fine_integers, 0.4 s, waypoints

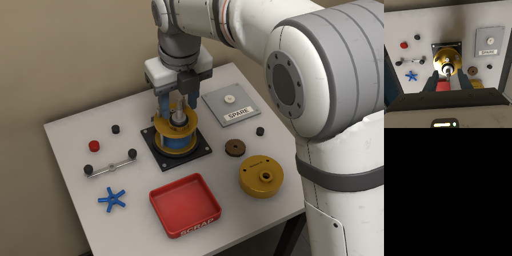R 616 -29 127, 0 -1 -100, 2 -100 1, 47. Camera 92 220 763, 56 -30 -77, -44 -90 3
61584,-2937,12670,31353,309,27,4662

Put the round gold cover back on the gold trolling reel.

59947,-4251,16810,31352,314,41,8662
